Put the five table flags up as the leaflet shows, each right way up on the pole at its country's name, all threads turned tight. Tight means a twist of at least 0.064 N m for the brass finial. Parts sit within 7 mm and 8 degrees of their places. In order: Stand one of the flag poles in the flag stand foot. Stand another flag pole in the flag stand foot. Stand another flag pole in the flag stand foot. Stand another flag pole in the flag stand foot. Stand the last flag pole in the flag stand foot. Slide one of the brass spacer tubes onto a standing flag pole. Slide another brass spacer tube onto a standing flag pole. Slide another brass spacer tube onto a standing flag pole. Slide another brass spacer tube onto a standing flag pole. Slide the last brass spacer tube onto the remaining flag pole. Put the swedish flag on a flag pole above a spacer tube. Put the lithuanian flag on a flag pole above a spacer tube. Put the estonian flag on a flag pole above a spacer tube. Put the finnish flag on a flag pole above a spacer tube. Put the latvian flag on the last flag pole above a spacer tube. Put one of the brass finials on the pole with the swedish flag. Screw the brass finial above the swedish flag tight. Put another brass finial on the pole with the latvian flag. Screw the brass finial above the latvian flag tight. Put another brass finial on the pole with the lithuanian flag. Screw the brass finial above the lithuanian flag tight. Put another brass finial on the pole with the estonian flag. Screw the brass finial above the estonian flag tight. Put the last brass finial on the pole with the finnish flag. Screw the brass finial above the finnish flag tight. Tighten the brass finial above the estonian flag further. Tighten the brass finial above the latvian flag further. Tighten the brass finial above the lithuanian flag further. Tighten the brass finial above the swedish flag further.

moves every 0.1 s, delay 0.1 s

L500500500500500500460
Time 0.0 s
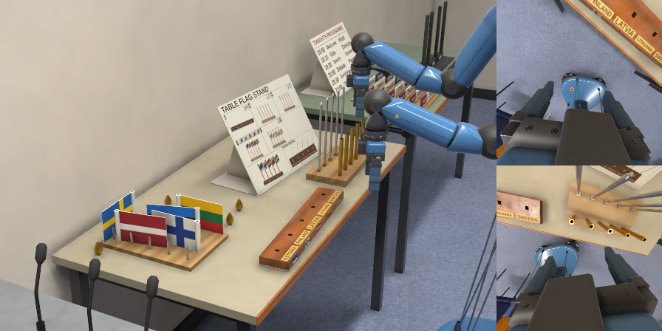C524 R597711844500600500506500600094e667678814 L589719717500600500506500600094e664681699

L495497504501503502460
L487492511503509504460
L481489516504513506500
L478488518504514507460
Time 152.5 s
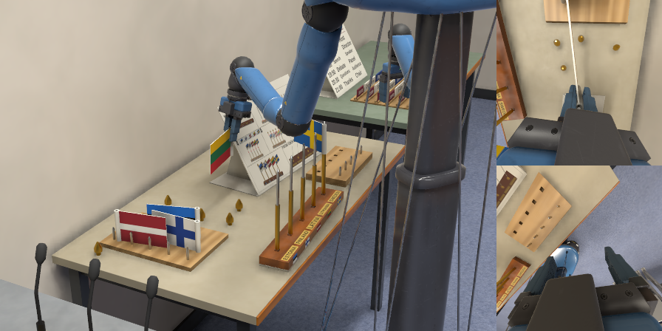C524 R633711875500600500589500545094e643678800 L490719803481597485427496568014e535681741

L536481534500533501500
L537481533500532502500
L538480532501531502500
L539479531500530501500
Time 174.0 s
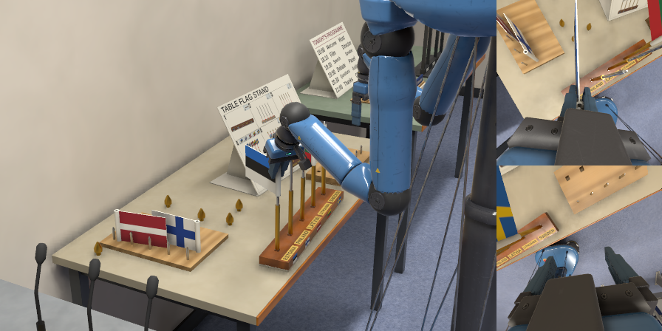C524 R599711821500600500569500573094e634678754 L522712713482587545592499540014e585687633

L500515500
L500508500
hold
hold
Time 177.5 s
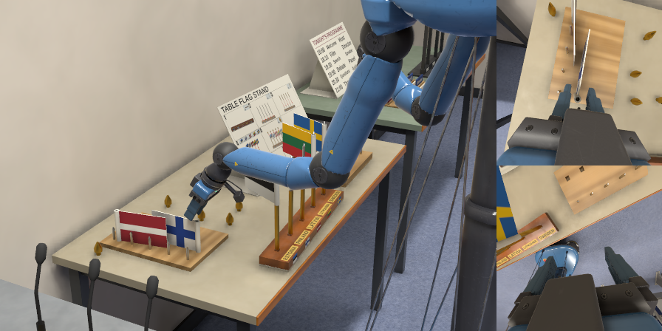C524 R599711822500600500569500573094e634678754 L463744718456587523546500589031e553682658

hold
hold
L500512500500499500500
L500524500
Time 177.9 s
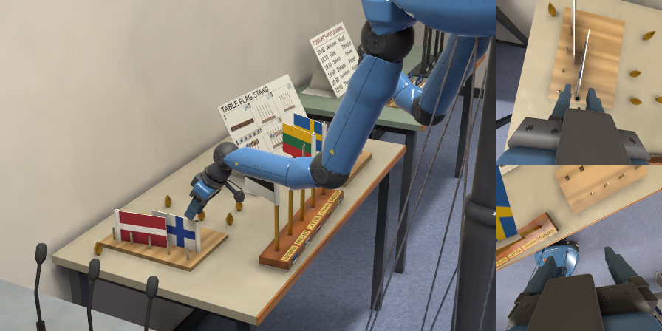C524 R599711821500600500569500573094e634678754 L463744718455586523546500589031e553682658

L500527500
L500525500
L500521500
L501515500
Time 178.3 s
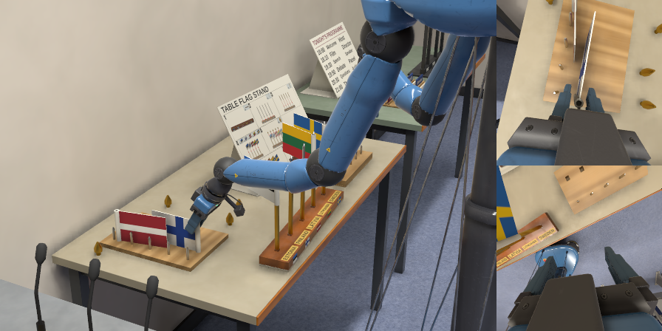C524 R599711822500600500569500573094e634678754 L463756718455587522545500589031e551681659

L501507500
hold
hold
L500500500501499500469
L500500500
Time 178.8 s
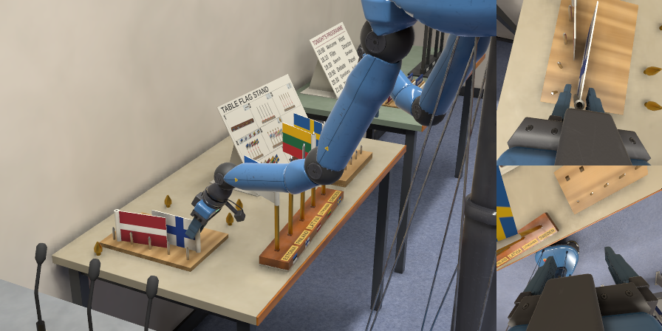C524 R599711822500600500569500573094e634678754 L463758718455587522545500589031e550680660

L500500500500500500500
L500499500
hold
hold
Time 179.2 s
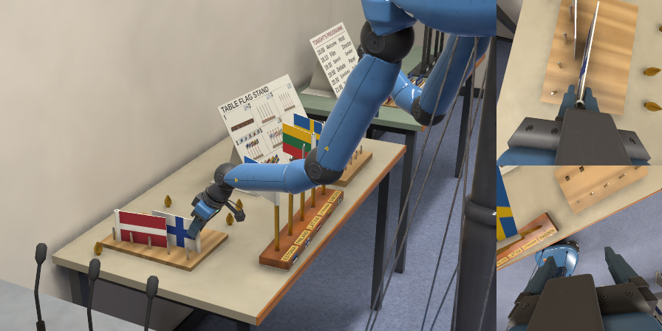C524 R599711822500600500569500573094e634678754 L463759718455586523545500589015e550680660

hold
hold
L500488500
L500477500
L500472499
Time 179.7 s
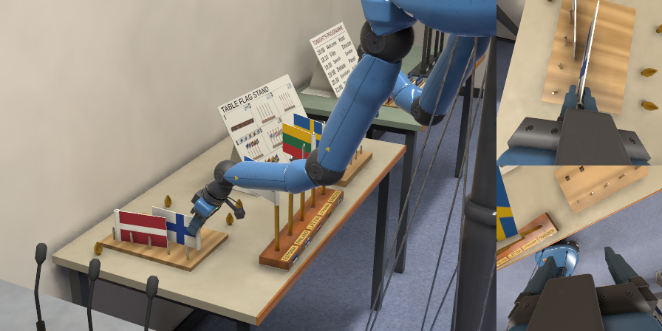C524 R599711822500600500569500573094e634678754 L463755718455586523545500589014e550681660

L501470499
L502466500
L504464502500501500500
L513459505500503500500
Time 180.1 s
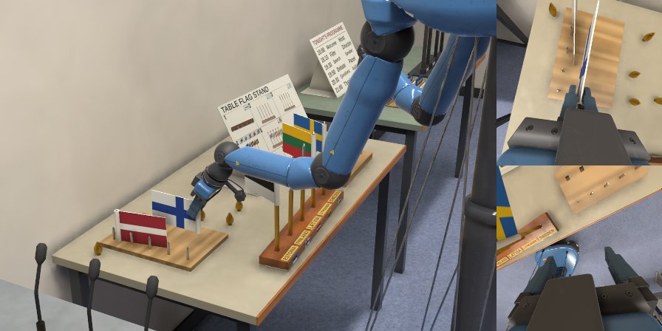C524 R599711822500600500569500573094e634678754 L463741718455586523545500589014e553682658

L523455507499504500500
L530455508499504500500
L532456509500504500500
L534458508500505500500
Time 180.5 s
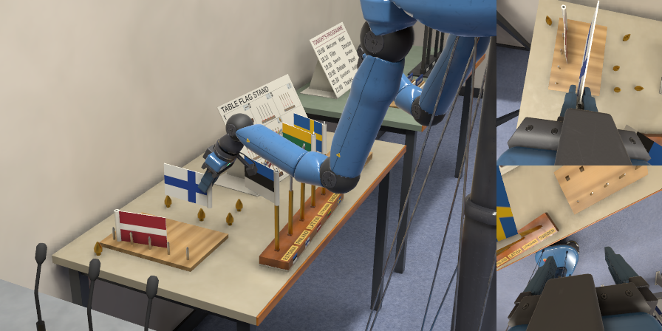C524 R599711822500600500569500573094e634678754 L474721721456586525550501587014e559684656

L534458508500505500500
L535459508500505501500
L535459508500506501500
L537460507500507500500
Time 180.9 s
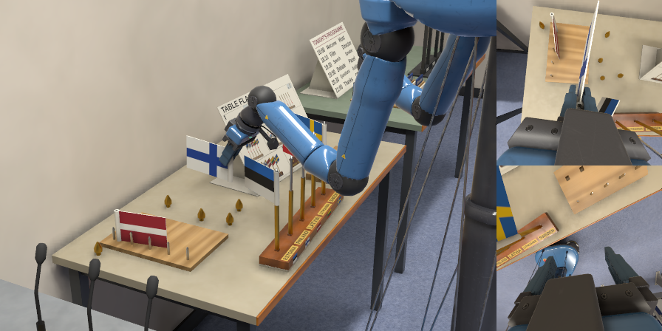C524 R599711822500600500569500573094e634678754 L489703725457586528556501583014e564685655

L539462508499507500500
L543469510500509500500
L548478513500512499500
L552489514500514498500
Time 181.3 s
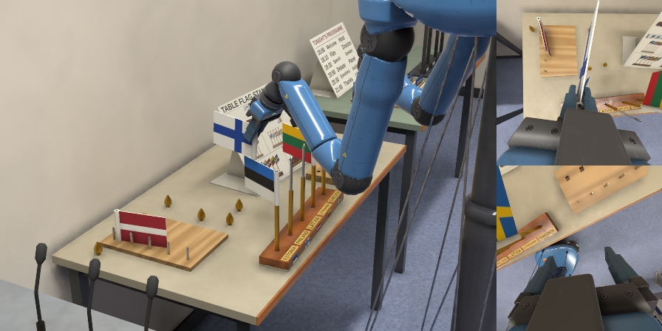C524 R599711822500600500569500573094e634678754 L507688729461586533567501575014e566685656

L553497515500515498500
L546501513500513498500
L535502510500510498500
L519502505500506499500
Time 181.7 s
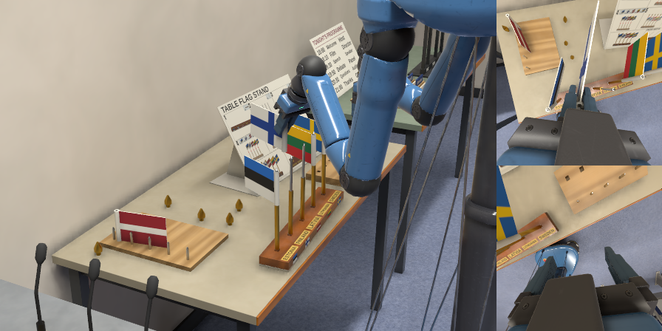C524 R599711822500600500569500573094e634678754 L528686734470587540580500560014e571686655

hold
L500501501
hold
hold
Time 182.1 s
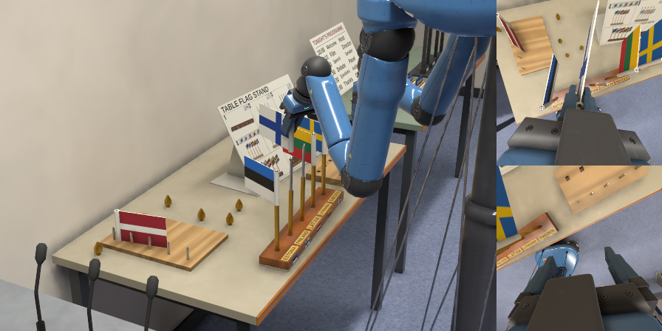C524 R599711822500600500569500573094e634678754 L531687735472587541582500557014e572686654

L501501499
L502503499
L502506499
L501509500
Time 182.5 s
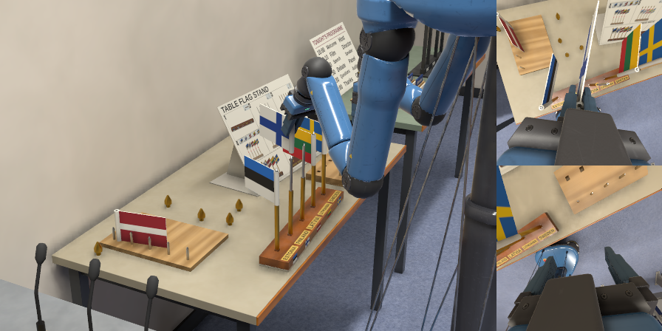C524 R599711822500600500569500573094e634678754 L531688735472587541582500557014e572686653

L500512500
L499513500
L500508499
hold
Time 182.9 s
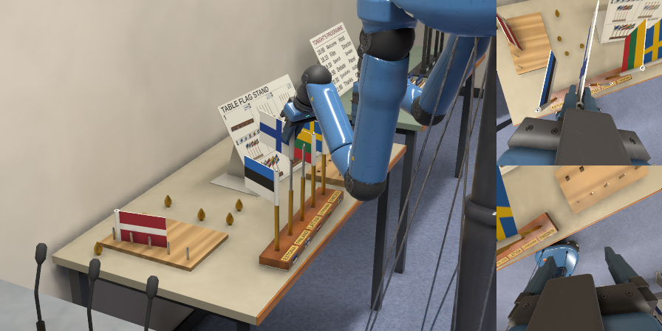C524 R599711822500600500569500573094e634678754 L531693735472587541582500557014e573687650

hold
hold
L500512500
L500525500
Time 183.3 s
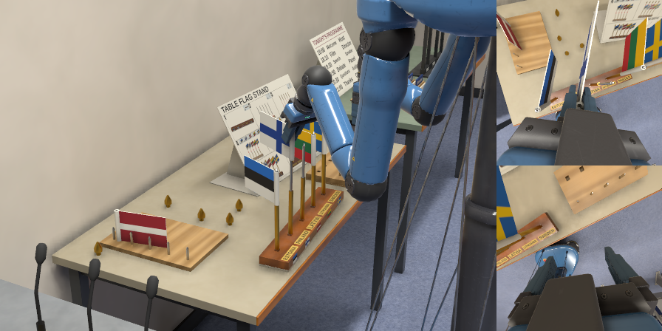C524 R599711822500600500569500573094e634678754 L531693735472587541582500557014e574687650

L500534500
L500538500499500500500
L500535500
L500528500500499500500
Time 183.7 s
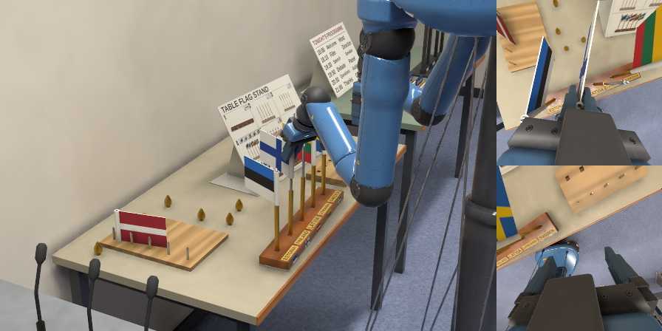C524 R599711821500600500569500573094e634678754 L531709735472587540582500557014e576687644

L501521499
L501514499
L500507500
hold
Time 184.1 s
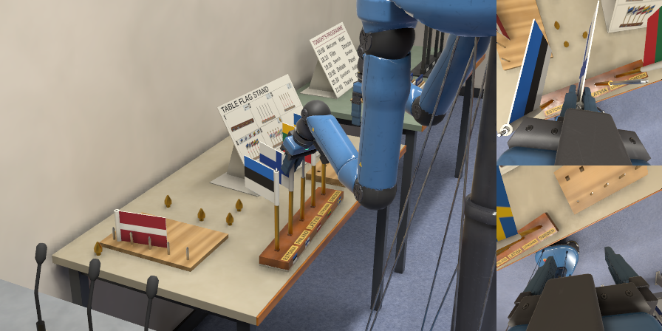C524 R599711822500600500569500573094e634678754 L531717735471587540581500558014e578687641

hold
L500500500500500500517
hold
hold
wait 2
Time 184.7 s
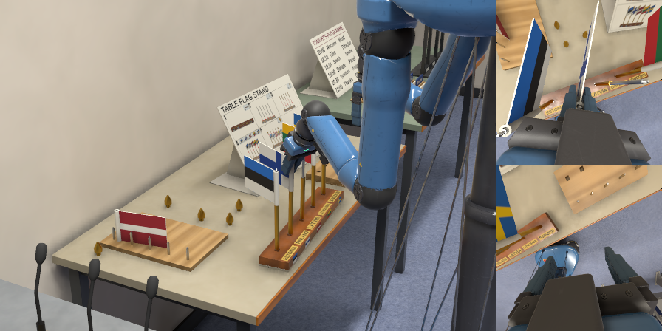C524 R599711822500600500569500573094e634678754 L531717735472587540581500558021e578687641

hold
L500498499
L500488500
L500476500
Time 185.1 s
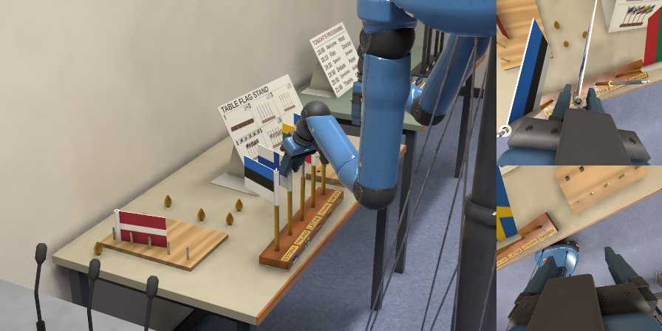C524 R599711822500600500569500573094e634678754 L531717735472587540581500558031e578687641

L500470500
L500469500
L500469500
L496470499500499500500
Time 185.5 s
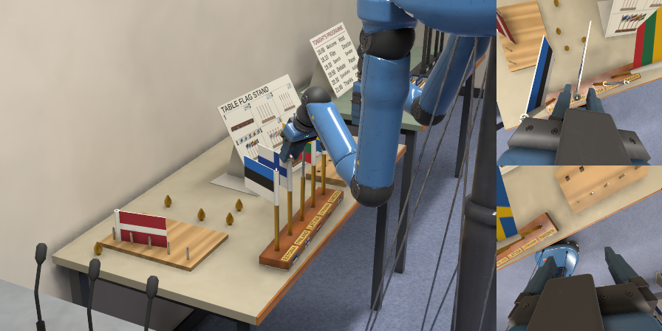C524 R599711822500600500569500573094e634678754 L531705735472587540581500558031e576687644

L483479492498495498500
L468489485496490497500
L458501481495487497500
L453509478495486496500
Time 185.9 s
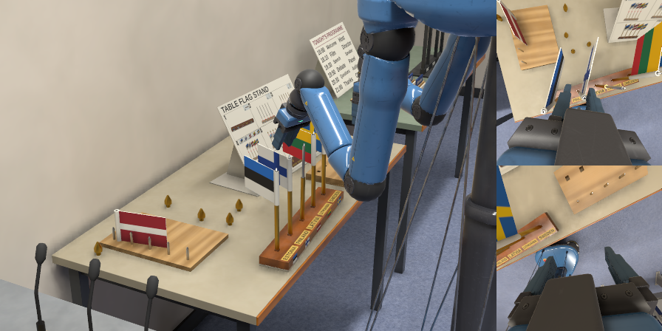C524 R600711822500600500569500573094e634678754 L524696732471589535577500564031e572687651

L451513476495486496500
L453516476495487496500
L455519476495488496500
L455521477495489496500
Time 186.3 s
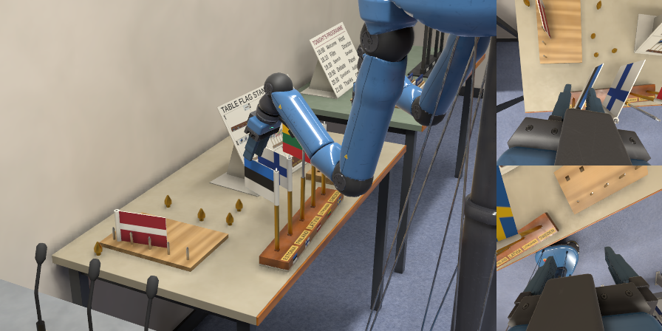C524 R599711822500600500569500573094e634678754 L503702721471593522562501578031e565685655

L456522477496489496500
L458522478497490496500
L465519481498492496500
L473514485499495497500
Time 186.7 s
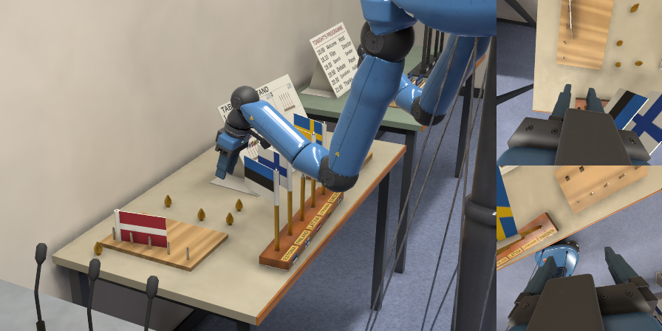C524 R599711822500600500569500573094e634678754 L484711711475596512548501587031e557683657

L486507492
L496502498500499501500
L501500500
hold
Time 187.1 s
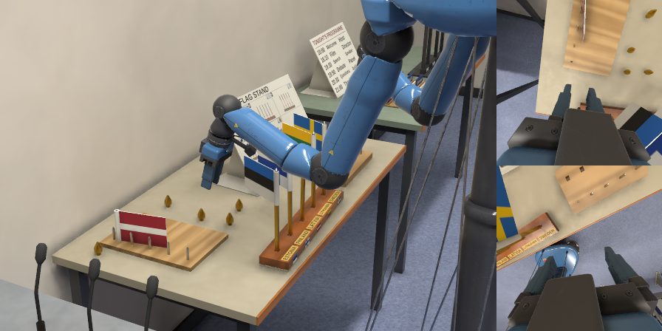C524 R599711821500600500569500573094e634678754 L476715707477597510544501590031e553682657

hold
hold
B501501499
B504502495
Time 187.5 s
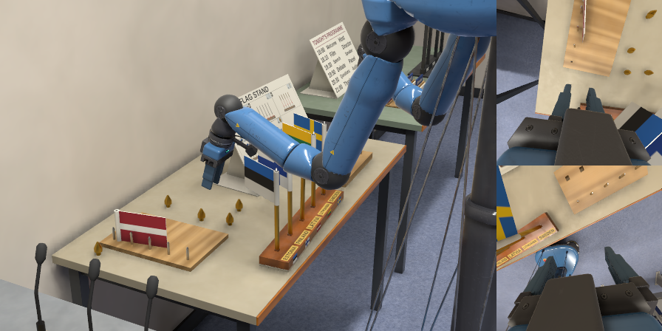C524 R599711822500600500569500573094e634678754 L477715707476597510544501590031e553682657

B510505490
B515507484
B520509479
B524511476
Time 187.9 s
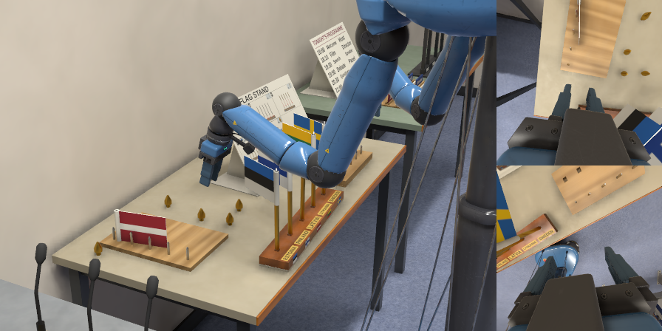C524 R601711823500600500571500571094e632678755 L475714712476597511547501588031e549682661

B528513472
B531514469
B532515467
B533515466
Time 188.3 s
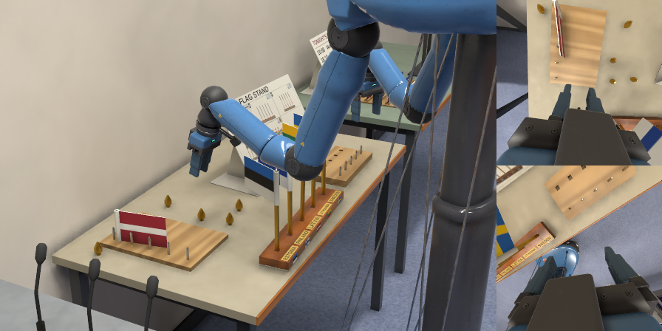C524 R601711830500600500576500565094e628678759 L466715730478597513554501584031e536682672

B534515465
B534515465
B532514466
B530513469
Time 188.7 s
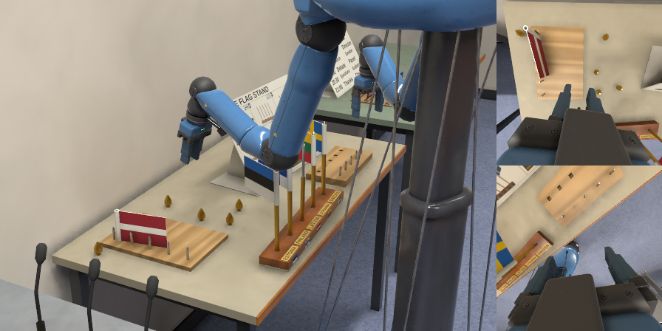C524 R603711838500600500583500556094e622678764 L459715753479597515563501578031e522682688

B527512472
B524511475
L501499499500500500500 B520509479
B515507484
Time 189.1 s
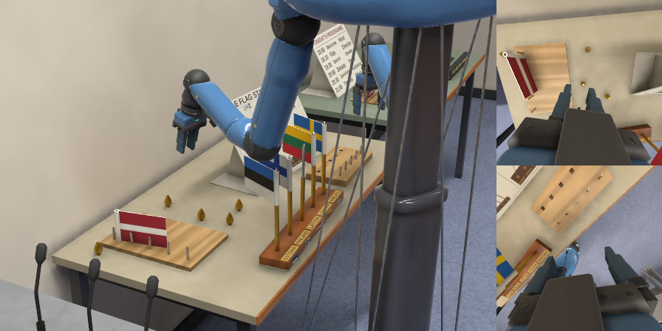C524 R606711844500600500588500548094e619678769 L455715773481597517569501572031e512682702

B510505490
B505503495
hold
hold
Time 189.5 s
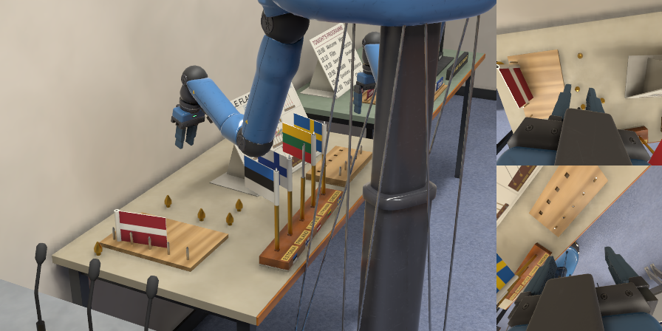C524 R607711847500600500589500545094e617678771 L453715781482597517572501570031e508682708

hold
hold
hold
L498502499
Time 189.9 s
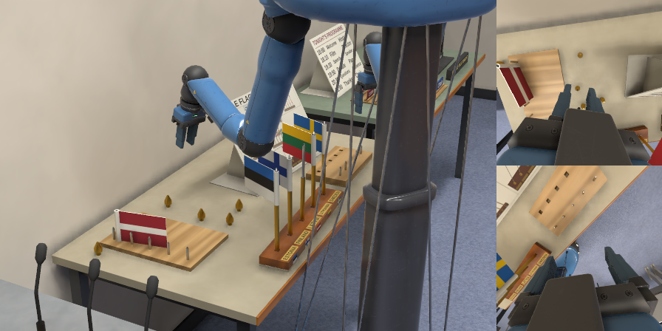C524 R608711846500600500589500545094e617678771 L454715780481597518572501570031e508682707

L490506491497497498500
L480512481495494496500
L471517473494491495500
L466520467493490494500
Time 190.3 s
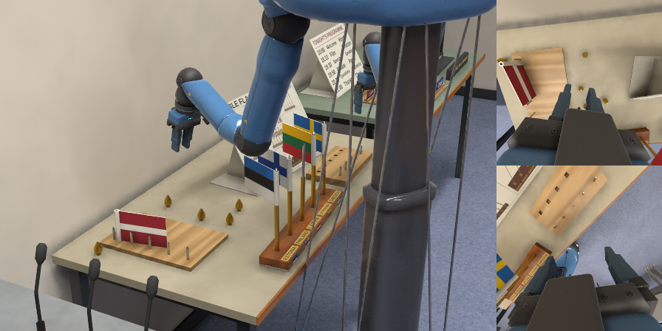C524 R608711847500600500589500545094e617678771 L449718776484598513569502573031e506681708

L465521466493489493500
L465521466494489494500
L465520466495489495500
L465520466496489496500
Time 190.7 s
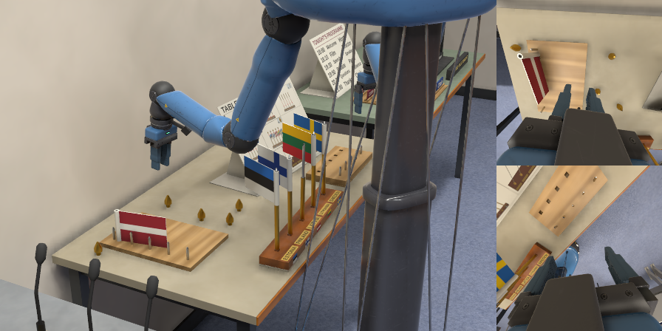C524 R607711846500600500589500545094e617678771 L434727762492600501556503583031e497679708

L465520466498490496500
L465519466499490497500
L465519466500490498500
L467519468501490499500
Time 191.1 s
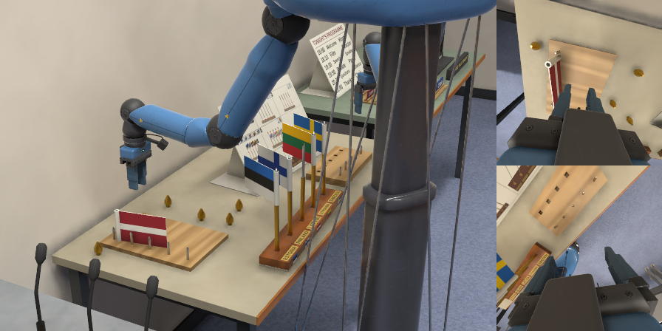C524 R608711846500600500589500545094e617678771 L418737746500600497542503591031e487675706

L473517473502492501500
L480514480502494501500
L489507490502497501500
L497501497501499501500
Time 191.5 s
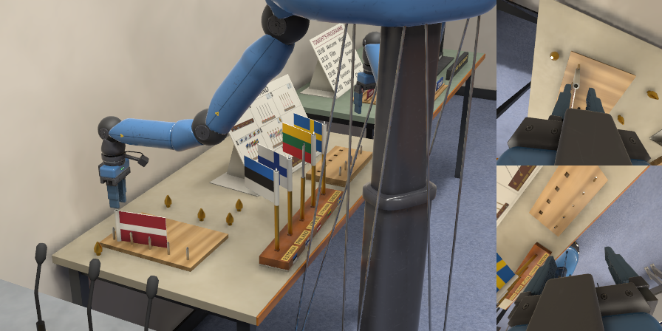C524 R607711846500600500589500545094e617678771 L406744734501600499531500595031e478671703

hold
hold
hold
hold
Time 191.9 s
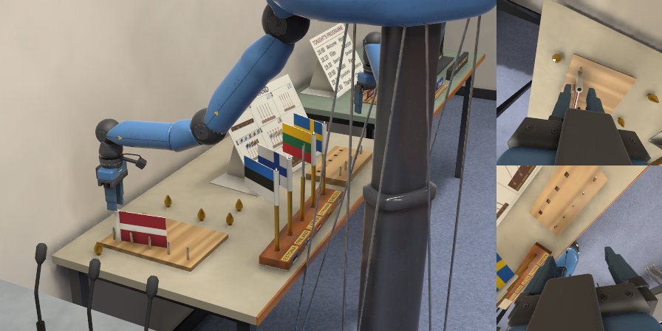C524 R608711846500600500589500545094e617678771 L405745734500600500530500595031e478671703

L501511500
L501523500
L501527500
L500525500
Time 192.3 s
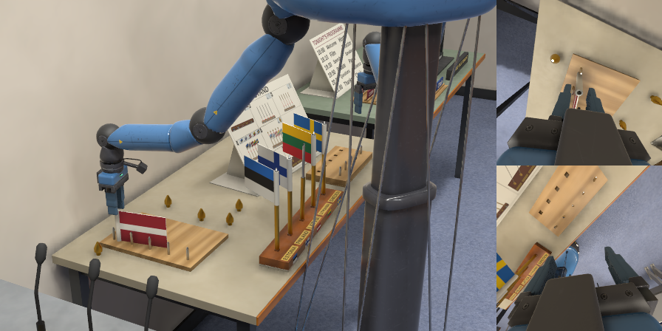C524 R608711846500600500589500545094e617678771 L406750734500600500530500595031e476670703

L500520500
L500514500
L501507500
hold
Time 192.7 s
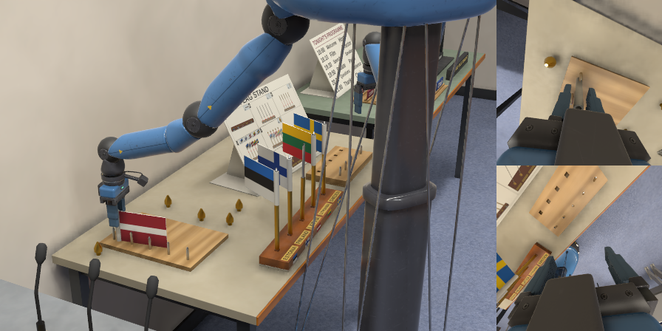C524 R607711846500600500589500545094e617678771 L406759734500600500530500595031e472666705

hold
L500500500500500500469
hold
hold
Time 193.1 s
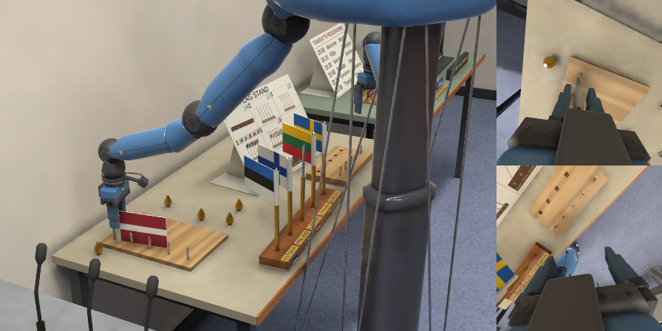C524 R608711846500600500589500545094e617678771 L406760734500600500530500595031e472666705

hold
hold
hold
hold
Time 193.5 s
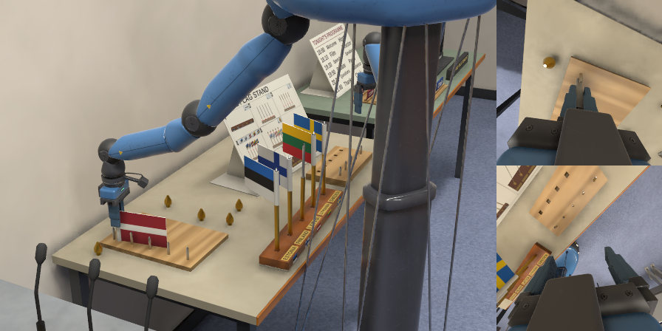C524 R608711846500600500589500545094e617678771 L406760734500600500530500595014e472666705

hold
L500489500
L500478500
L501473500
L501471499
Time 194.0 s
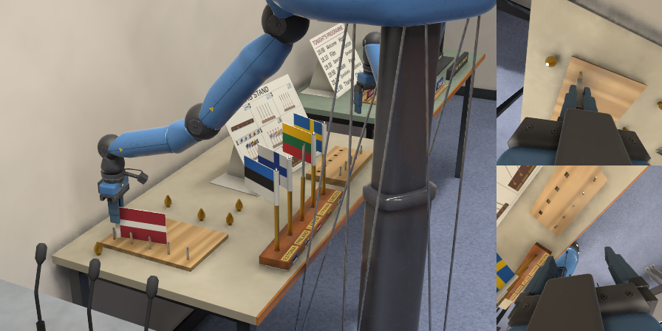C524 R607711846500600500589500545094e617678771 L406755734500600500530500595014e475668704

L501470500
L502470502500502500500
L509470512500511499500
L516470523500522499500
